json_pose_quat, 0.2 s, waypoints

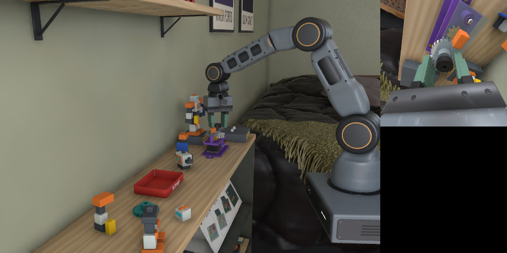R 492 -244 100, 1 0 -100, 93 38 1, 37. Camera 461 1000 414, 10 -96 -25, -99 -10 -2
{"arm": {"position": [0.492, -0.244, 0.100], "rotation": [0.002, 0.558, 0.830, 0.002], "gripper": 0.037}}

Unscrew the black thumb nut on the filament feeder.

{"arm": {"rotation": [0.000, 0.761, 0.649, 0.003]}}
